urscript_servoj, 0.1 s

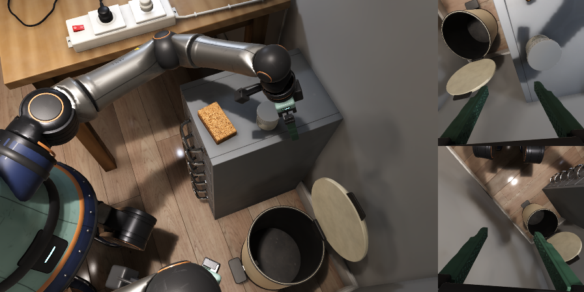R joints 132 -17 -125 29 -31 106 -138, 472 40 897, 0 0 -100, 0 100 0, 80. L joints 74 67 -48 85 68 -101 43, 495 493 739, 28 15 -95, -54 84 -3, 80. Torso joints 27. Camera 501 50 1443, -17 40 -90, 92 40 0
servoj([2.3030, -0.2949, -2.1767, 0.5097, -0.5465, 1.8474, -2.4170]) # right
rq_move(0) # right
servoj([1.2949, 1.1779, -0.8456, 1.4869, 1.1919, -1.7708, 0.7434]) # left
rq_move(1) # left
set_torso([0.027])

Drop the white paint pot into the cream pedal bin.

servoj([1.2630, 1.2868, -0.8169, 1.5256, 1.2846, -1.8482, 0.7233]) # left
